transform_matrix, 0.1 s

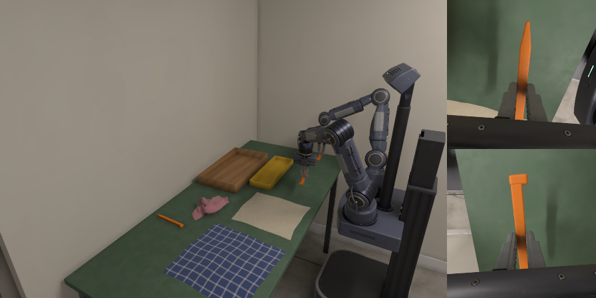R 377 -237 104, 0 0 -100, 100 9 0, 13. L 369 90 105, 0 0 -100, -98 -20 0, 13. Base. Camera -96 1551 922, 51 -76 -40, -84 -54 -4
right matrix: -0.090 0.996 0.000 0.377 0.996 0.090 0.002 -0.237 0.002 0.000 -1.000 0.104; gripper: 0.013
left matrix: 0.204 -0.979 -0.001 0.369 -0.979 -0.204 -0.001 0.090 0.001 0.002 -1.000 0.105; gripper: 0.013
base: 0.000 0.000 0.000

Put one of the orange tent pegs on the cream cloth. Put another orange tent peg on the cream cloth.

right matrix: -0.090 0.996 0.001 0.378 0.996 0.090 0.001 -0.237 0.001 0.001 -1.000 0.128; gripper: 0.000
left matrix: 0.203 -0.979 0.000 0.370 -0.979 -0.203 -0.001 0.090 0.001 0.000 -1.000 0.129; gripper: 0.000
